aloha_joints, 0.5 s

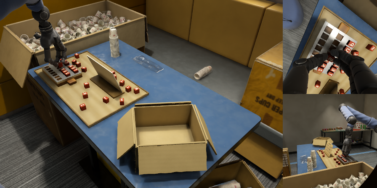R joints -24 122 17 125 -65 13 153, 585 -505 839, 6 -5 -100, 97 -22 7, 10, tips 0 -17 175, 15 11 176, -15 21 178. Torso joints 484. Base. Camera -432 -1117 1492, 77 13 -62, 16 -99 0
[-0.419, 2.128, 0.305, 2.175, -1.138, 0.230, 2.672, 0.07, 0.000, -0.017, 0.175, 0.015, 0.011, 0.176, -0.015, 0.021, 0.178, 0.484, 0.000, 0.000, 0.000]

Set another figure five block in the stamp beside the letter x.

[-0.424, 2.130, 0.307, 2.177, -1.138, 0.230, 2.702, 0.00, 0.000, -0.011, 0.173, 0.015, 0.011, 0.176, -0.015, 0.011, 0.175, 0.484, 0.000, 0.000, 0.000]
